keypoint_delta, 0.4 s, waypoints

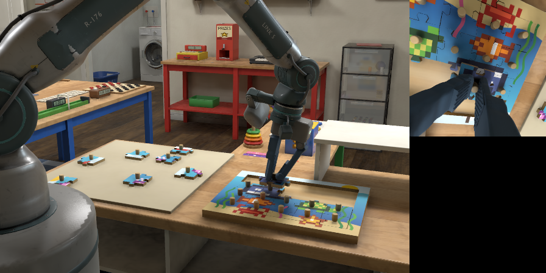R 158 395 1072, -17 98 7, -90 -18 40, 9. Base. Camera 461, 0 27 96, 100 0 0

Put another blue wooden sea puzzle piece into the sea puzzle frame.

R542520498494498504509501497 B500500500
